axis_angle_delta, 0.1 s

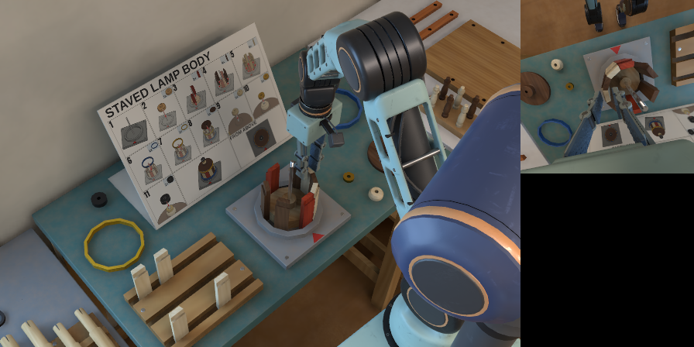R 457 -117 939, 0 0 -100, -7 100 0, 24. Base. Camera -162 518 2028, 48 -39 -78, -62 -78 1

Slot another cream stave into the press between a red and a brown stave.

position: -0.3 0.0 2.3; rotation: 0.00 0.00 -1.00 3.0
